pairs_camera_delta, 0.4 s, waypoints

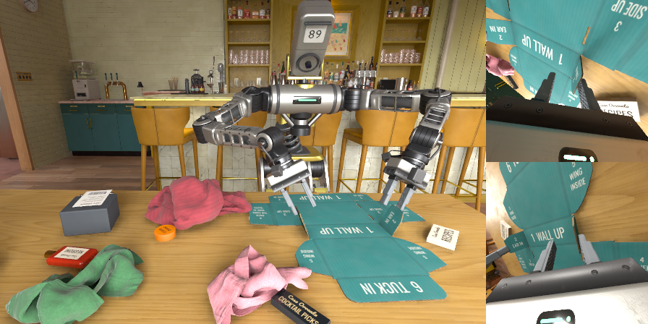R 168 123 729, 45 89 4, -89 44 13, 44. L 422 120 739, -43 90 1, 89 42 19, 44. Base. Camera 402, 0 -96 -28

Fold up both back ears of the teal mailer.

R: position x=+52 y=+17 z=+4 rotation rx=+10.0 ry=-6.7 rz=-3.4 grip=-1 | L: position x=-52 y=+18 z=+2 rotation rx=+10.0 ry=+6.8 rz=+4.2 grip=+1 | base forward=+0 left=+0 turn_left=+0.0
